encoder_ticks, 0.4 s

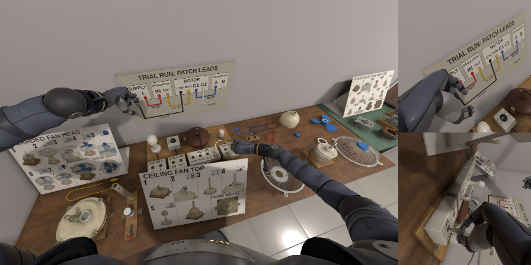R joints 26 45 -49 76 129 -35 -155, 577 -206 85, 79 26 -56, -27 96 7, 1, tips 16 35 124, 17 57 125, 7 45 63, -11 43 56, -22 42 51. L joints 78 76 -75 126 50 -51 66, 539 251 395, 30 -26 -92, -95 0 -31, 14, tips 15 -26 124, 15 -68 126, 6 -43 74, -10 -40 66, -21 -39 60. Torso joints 828. Base. Head 0 50. Camera 127 0 735, 64 0 -76, 0 -100 0
2340,2561,1494,2918,3515,1650,280,1,16,35,124,17,57,125,7,45,63,-11,43,56,-22,42,51,2936,2908,1197,3484,2622,1468,2800,14,15,-26,124,15,-68,126,6,-43,74,-10,-40,66,-21,-39,60,828,0,0,2048,2049,2616

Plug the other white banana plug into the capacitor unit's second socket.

2333,2545,1506,2887,3519,1633,255,0,22,73,104,24,20,103,7,45,64,-10,44,56,-21,41,51,2937,2903,1197,3480,2622,1466,2799,14,15,-26,124,15,-68,126,6,-43,74,-10,-40,66,-21,-39,60,828,0,0,2048,2049,2615
